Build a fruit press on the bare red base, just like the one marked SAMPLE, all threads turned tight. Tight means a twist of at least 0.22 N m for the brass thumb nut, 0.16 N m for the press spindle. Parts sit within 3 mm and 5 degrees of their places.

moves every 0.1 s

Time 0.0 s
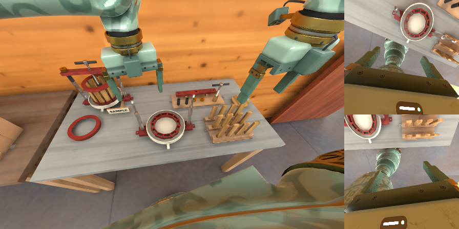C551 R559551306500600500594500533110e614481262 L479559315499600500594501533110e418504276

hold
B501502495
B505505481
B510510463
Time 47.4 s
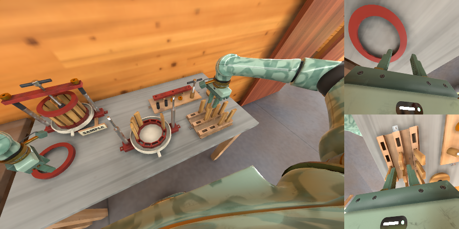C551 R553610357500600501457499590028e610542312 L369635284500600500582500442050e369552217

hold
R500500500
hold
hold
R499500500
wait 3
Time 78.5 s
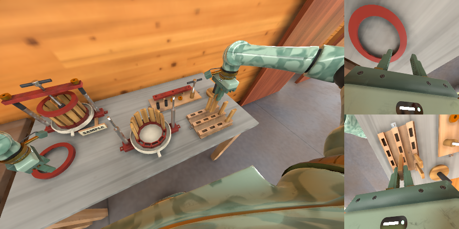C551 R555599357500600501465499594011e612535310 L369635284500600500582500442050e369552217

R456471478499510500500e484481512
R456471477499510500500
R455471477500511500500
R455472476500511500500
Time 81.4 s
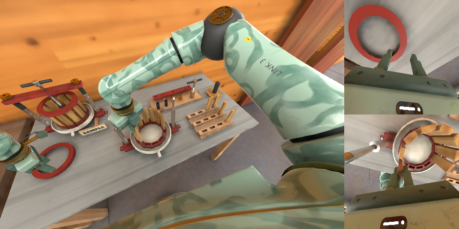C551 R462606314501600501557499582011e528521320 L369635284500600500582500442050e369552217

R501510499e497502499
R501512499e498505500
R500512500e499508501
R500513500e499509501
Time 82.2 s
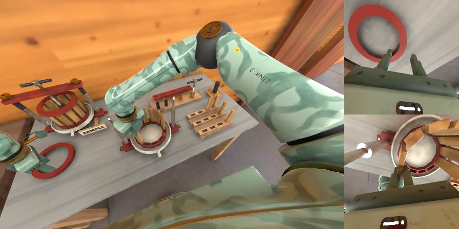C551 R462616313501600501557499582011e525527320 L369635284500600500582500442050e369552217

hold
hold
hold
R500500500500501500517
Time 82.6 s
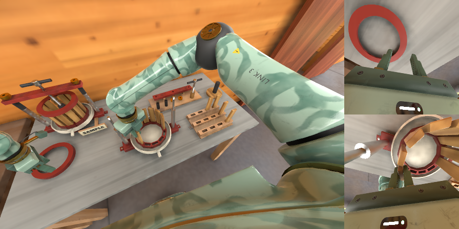C551 R462616313501600501557499582011e526527320 L369635284500600500582500442050e369552217

hold
hold
hold
R500494499
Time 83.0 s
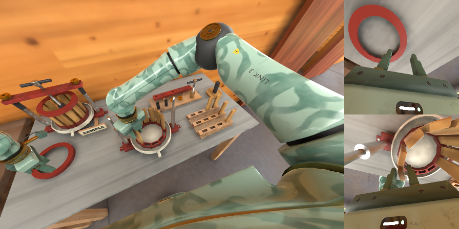C551 R462616314501600501557499582028e525527320 L369635284500600500582500442050e369552217

R500485499
R501473500
R501463500
R510462502500497500500
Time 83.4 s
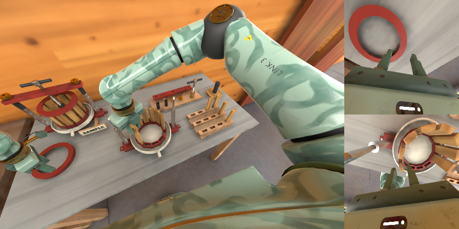C551 R463604313501600501557499582028e528521320 L369635284500600500582500442050e369552217

R525468508500493500500
R539479513500490500500
R547491516500488500500
R550498517500487499500
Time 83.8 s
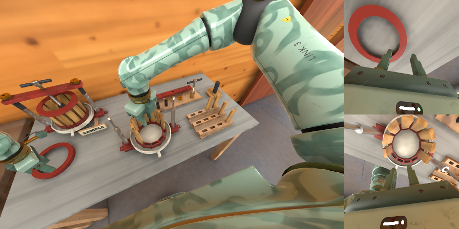C551 R479597319500600501544499590028e543514324 L369635284500600500582500442050e369552217

R551501517500486499500
R551501517500486499500
R552501517499486499500
R552501519500486499500e549505497
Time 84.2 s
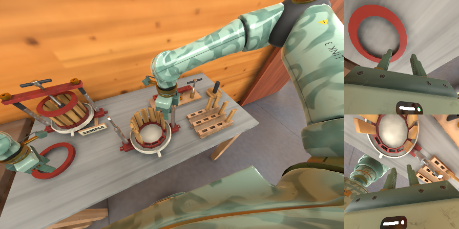C551 R500597327500600501525499597028e565516326 L369635284500600500582500442050e369552217

R550501522500486500500
R546501526500487500500
R543502531500487499500
R541502535500486499500
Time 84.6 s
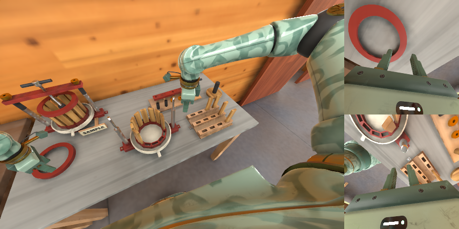C551 R518597340500600500505500600028e585521324 L369635284500600500582500442050e369552217

R539501536500487499500
R538501537501487499500
R538501538501487499500
R539501538501487500500
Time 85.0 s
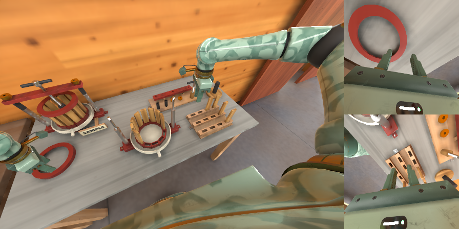C551 R534598356500600500485500599028e595526320 L369635284500600500582500442050e369552217

R538503537500487500500
R538507535501487500500
R538515532501487499500
R536521528501489499500
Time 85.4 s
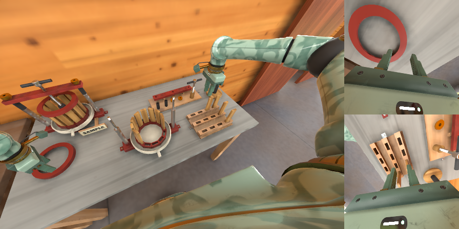C551 R549602370500600499467500594028e599532319 L369635284500600500582500442050e369552217

R530524521501491500500e501513501
R523522515501493500500
R516518510501495500500
R509510507501497500500
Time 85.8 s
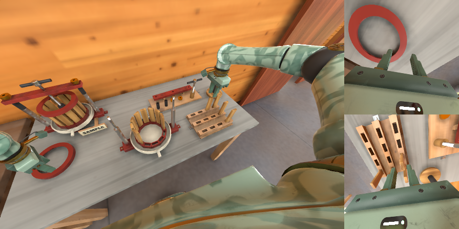C551 R558610376499600499458500591028e599536319 L369635284500600500582500442050e369552217

R504504503
R501501500
R500500499
hold
R500504500
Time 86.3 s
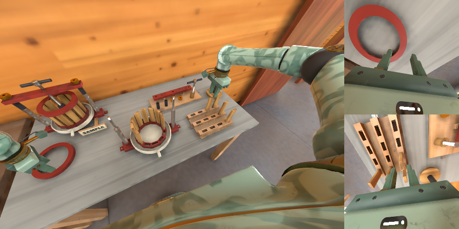C551 R558611377499600500457500590028e599537319 L369635284500600500582500442050e369552217

R500511500
R500518499
R500523499500500499500
R500523499
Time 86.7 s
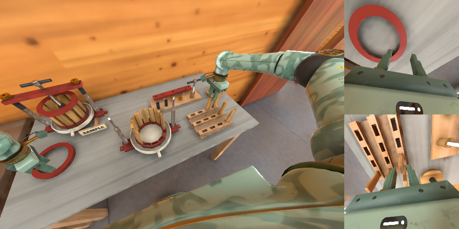C551 R558618377500600500457500590028e597541320 L369635284500600500582500442050e369552217

R500518500
R500511500
hold
hold
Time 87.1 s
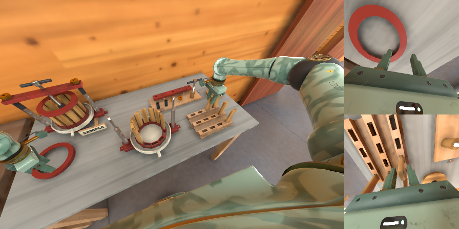C551 R558623377500600500457500590028e596543320 L369635284500600500582500442050e369552217

R500500500
R500500500501500500472
hold
R501499499500500500500
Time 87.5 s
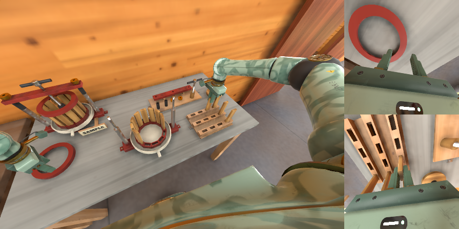C551 R558623377500600501457500590011e596543320 L369635284500600500582500442050e369552217

hold
hold
hold
R500489500
R499478500
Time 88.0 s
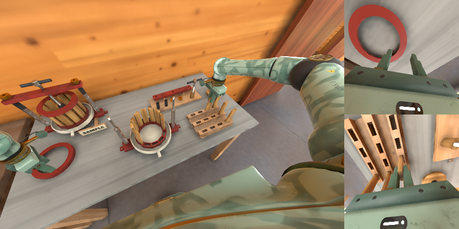C551 R558622377500600500457500590011e597543320 L369635284500600500582500442050e369552217

R499468499e505483498
R498464497e505482498
R493463493500501500500e505480497
R484466486499502500500e504483497
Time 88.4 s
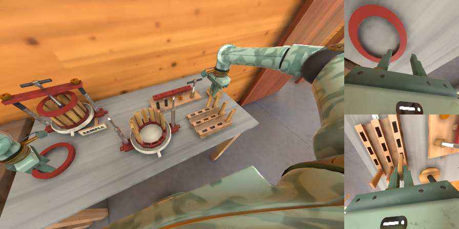C551 R557608376500600501458499591011e599535319 L369635284500600500582500442050e369552217

R475469478499504500500e503484497
R468471471499505500500e501484498
R465472468499505500500e496480500
R463472467499505500500
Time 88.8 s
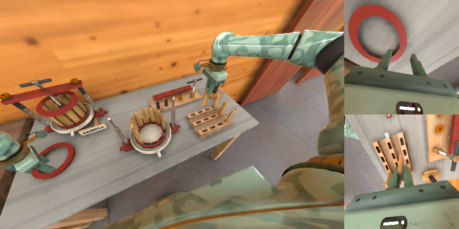C551 R545595364501600501464499593011e600528318 L369635284500600500582500442050e369552217

R464472468500505500500
R464473467499505500500
R464473467499506500500
R463474467499506500500
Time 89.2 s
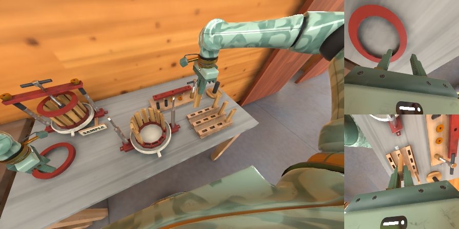C551 R530584351501600501471499596011e595520319 L369635284500600500582500442050e369552217

R462478466499506500500
R460483465499507501500
R458489465499508501500e468480505
R456493465500509500500e464478504
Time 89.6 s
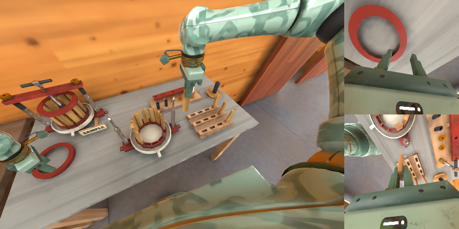C551 R515577336501600501481499598011e584511321 L369635284500600500582500442050e369552217

R454495467500509500500
R453496469499508501500
R453497471499508501500
R452497472500509501500
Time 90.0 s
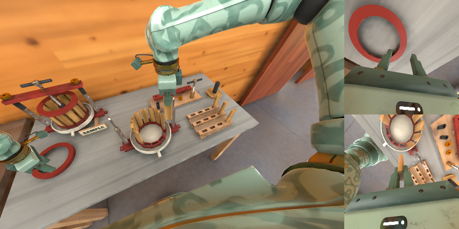C551 R496576323502600501494499600011e566504322 L369635284500600500582500442050e369552217

R451498471500509501500
R454501472500508501500
R462515478500507501500
R472531485500505501500
